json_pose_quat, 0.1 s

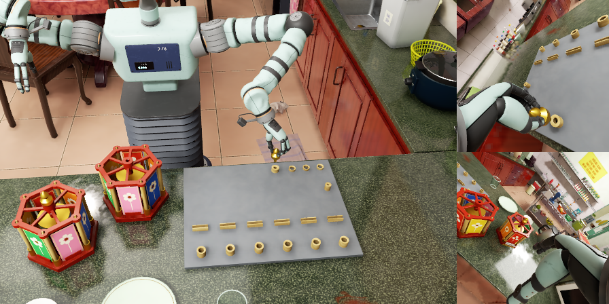R 386 -339 354, 0 0 -100, 100 0 0, 81, tips 13 -10 103, 18 89 104, 3 90 105. L 482 397 99, 0 0 -100, -61 -79 0, 13, tips 12 -28 104, 19 -53 104, 3 -54 103. Base. Camera 1476 159 1036, -73 6 -68, 8 100 0
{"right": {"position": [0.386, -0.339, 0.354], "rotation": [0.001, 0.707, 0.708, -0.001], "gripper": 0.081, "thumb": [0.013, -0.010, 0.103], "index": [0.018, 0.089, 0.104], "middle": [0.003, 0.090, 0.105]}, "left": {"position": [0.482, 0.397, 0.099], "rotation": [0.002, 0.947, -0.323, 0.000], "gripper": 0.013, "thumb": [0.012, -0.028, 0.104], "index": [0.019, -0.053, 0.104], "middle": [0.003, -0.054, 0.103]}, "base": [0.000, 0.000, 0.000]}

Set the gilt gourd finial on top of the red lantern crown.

{"left": {"position": [0.490, 0.355, 0.120], "rotation": [0.002, 0.941, -0.339, -0.001], "gripper": 0.000, "thumb": [0.012, -0.037, 0.102], "index": [0.019, -0.048, 0.102], "middle": [0.004, -0.050, 0.101]}}
